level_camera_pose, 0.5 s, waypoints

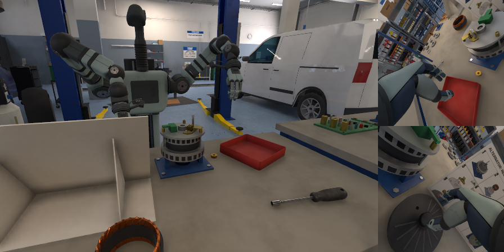R -215 289 636, 1 100 0, 39 -1 -92, 52, tips 13 7 105, 20 73 106, 5 72 105, -8 34 55. L 176 141 783, -1 100 -1, -7 1 100, 35, tips 12 -16 105, 20 -63 105, 5 -63 105, -8 -34 56. Base. Camera 384, 0 33 95, 100 -1 0
R446572409501600500539499408052t500500500i500500500m500500500r500500500 L544535446499600499493501600035t500500500i500500500m500500500r500500500 B500500500

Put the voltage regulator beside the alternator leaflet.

R476546409500600500535500406053m500501500r500500501 L544535446499600499493501600034m500501500
